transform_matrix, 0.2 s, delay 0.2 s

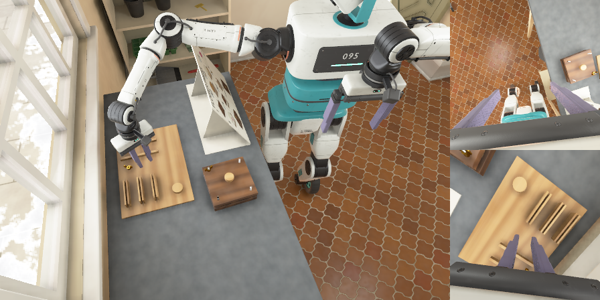R 260 -691 896, 0 1 -100, 61 -80 -1, 31. L 368 -56 1166, 0 0 -100, 0 -100 0, 128. Base. Camera 832 -431 1769, -56 4 -83, 8 100 -1
right matrix: 0.795 0.606 0.004 0.260 0.606 -0.795 0.010 -0.691 0.009 -0.006 -1.000 0.896; gripper: 0.031
left matrix: 1.000 0.001 0.000 0.368 0.001 -1.000 -0.001 -0.056 0.000 0.001 -1.000 1.166; gripper: 0.128
base: 0.000 0.000 0.000

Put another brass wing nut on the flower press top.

right matrix: 0.228 0.974 -0.002 0.246 0.974 -0.228 -0.002 -0.763 -0.003 -0.001 -1.000 0.886; gripper: 0.030
left matrix: 1.000 0.001 0.000 0.368 0.001 -1.000 0.000 -0.056 0.000 0.000 -1.000 1.165
